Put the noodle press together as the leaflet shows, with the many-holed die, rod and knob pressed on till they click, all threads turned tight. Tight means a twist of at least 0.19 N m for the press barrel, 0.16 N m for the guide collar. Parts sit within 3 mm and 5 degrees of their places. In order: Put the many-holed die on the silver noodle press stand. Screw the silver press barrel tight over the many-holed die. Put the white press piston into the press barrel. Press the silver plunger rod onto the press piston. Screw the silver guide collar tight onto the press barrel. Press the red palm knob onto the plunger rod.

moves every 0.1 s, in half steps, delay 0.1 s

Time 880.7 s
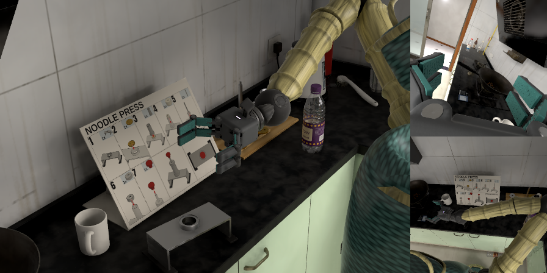C529 R491656516426508433433486573112e602615646

hold
B501500495
B504500483
B508500468
B512500453
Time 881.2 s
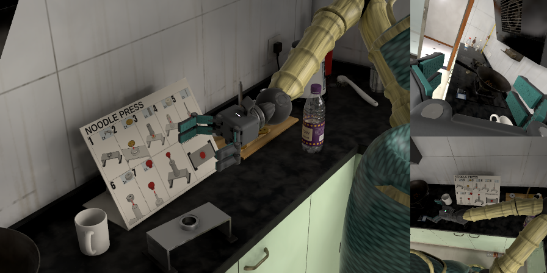C529 R491656523423508437437486576112e609615647

B515499442
R501500501 B516499435
R501500501 B517499432
R501500501 B517499435
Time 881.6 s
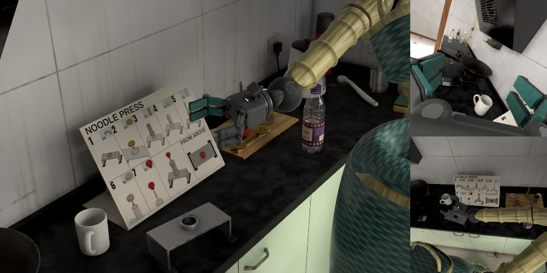C529 R496656550412508453452486587112e635615650

B516499440
B513499449
B509500462
R499498496 B506500478
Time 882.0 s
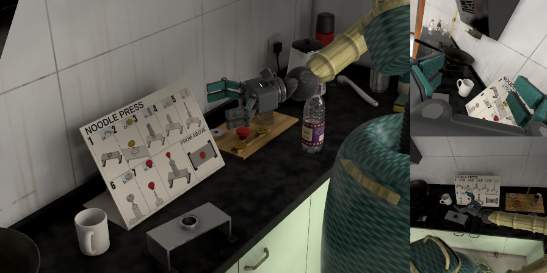C529 R503656571406508467466486593112e656616648

hold
R494500497
hold
R501500499
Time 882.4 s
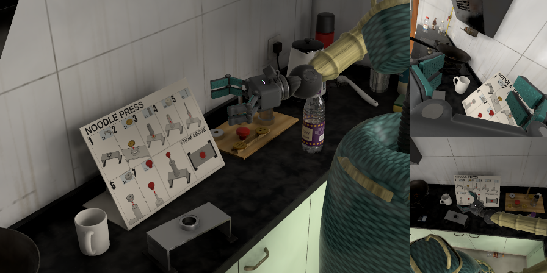C529 R504656573405508469468486594112e658615647

hold
hold
R508500503506500500500
R521498507513498499496
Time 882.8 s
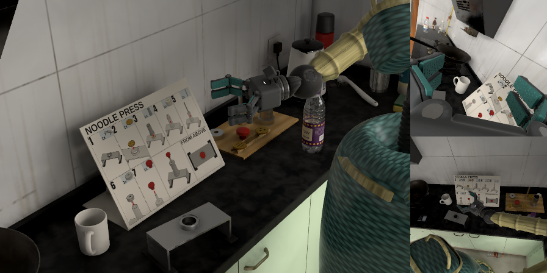C529 R504656573405509469468484593112e659615647

R538496516524498499500
R549496525531496498493
R552496530535494496500
R550498537537494498497
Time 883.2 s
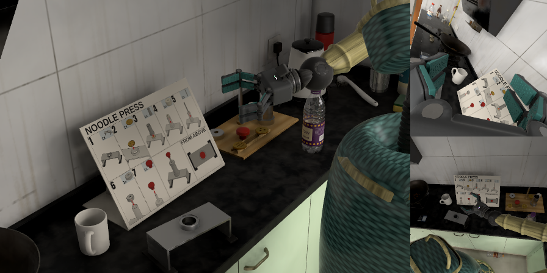C529 R514656578406516469465465587104e674612641

R546500542537494498500
R543500544535494496497
R536498549535492496500
R533500551535490496497
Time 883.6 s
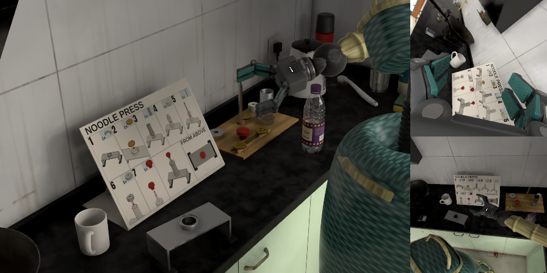C529 R524655588408526469460443572098e690614635

R530502557537490495500
R528504557537490495497e542530498
R523502555535488496500e531540506
R520504558534488498496e527538507
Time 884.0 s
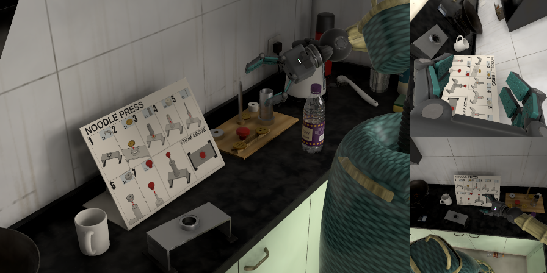C529 R531656601412537470453427550092e700622635

R519504562534488498500e521538510
R518506561534486495497
R513506560534484495500
R512506561533484496497
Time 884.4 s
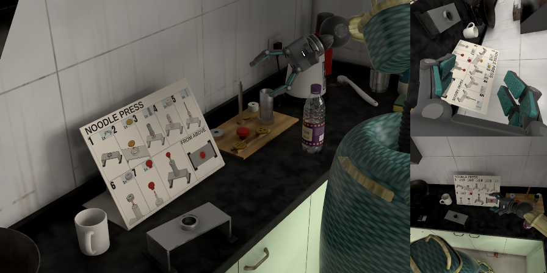C529 R535657615416546472447418523085e703631638

R510508562531484498500
R509508561533484496497
R506508561533484496500
R505510562531482495497
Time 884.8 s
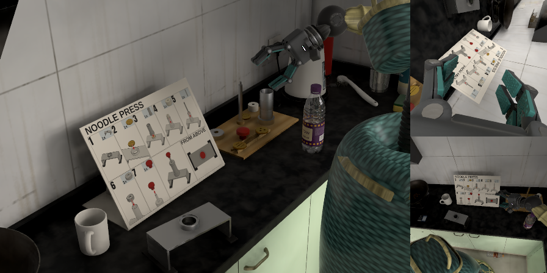C529 R537659629421555474444417496079e703634640

R505510562531480495500
R503510561530480496497
R502512562530480496500e481510515
R501512561531480495497
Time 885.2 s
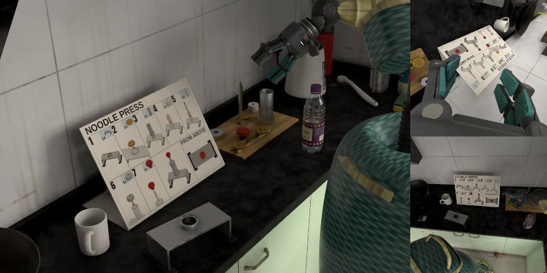C529 R539662643426563475445423468072e700636643

R501514561528478495500
R501514561528478495497
R499514562528478495500
R498514561528476495497
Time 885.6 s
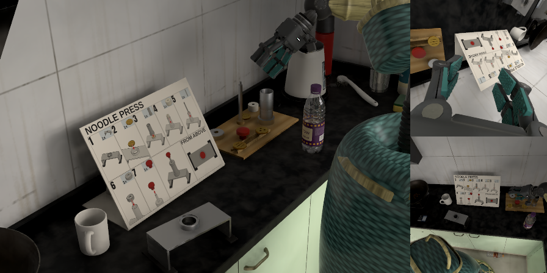C529 R539665657433571478450435443066e695636646

R495516561527476493500
R495516561527476493497e469502517
R496518559526474495500
R496520562524474493497
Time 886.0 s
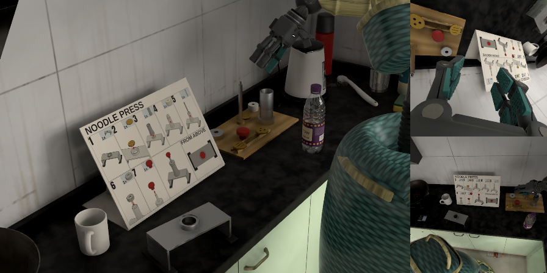C529 R538669671441578480461450423060e687637649

R495520561524474493500
R492520558524472493500
R495520558524472493500
R494522559523472492500
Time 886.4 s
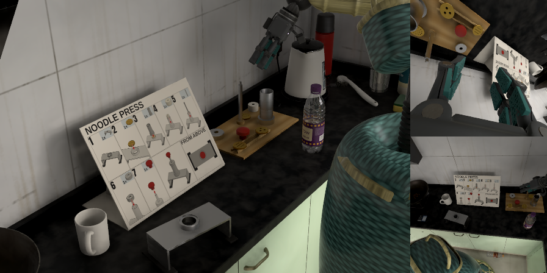C529 R537673684449584482478467408057e679636653

R494524559521472493500
R491526556521472493497e462508515
R492526555520472492500e457508516
R491526556520470492500e453506515
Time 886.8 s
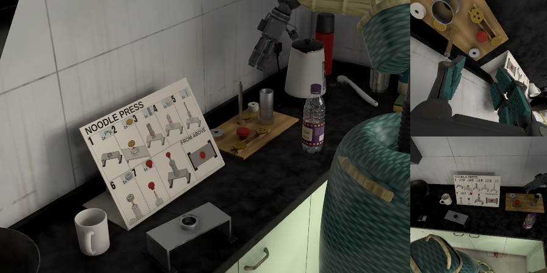C529 R536679697457589485498482402054e670637656

R491528556520470492500e455506514
R491532554519470490500
R491532554519470490500
R491534551517468492500
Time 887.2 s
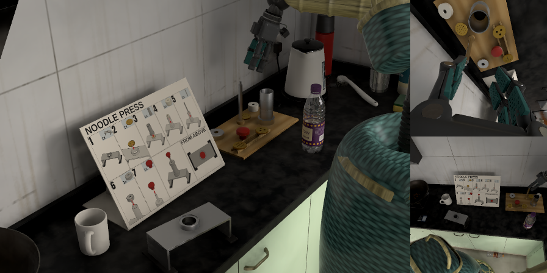C529 R534686710466593488521495402054e659639659

R492536549516468490500
R491540548516468490500
R489542547516468490500
R491544545514468489500e455524511
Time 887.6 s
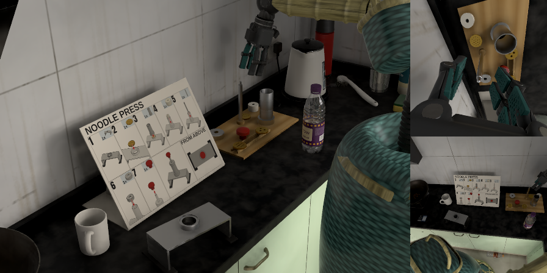C529 R533695721476597491545503411054e648641661

R491544542513466490500
R491550539513466490500
R491552534511468489500
R493552530511468489500
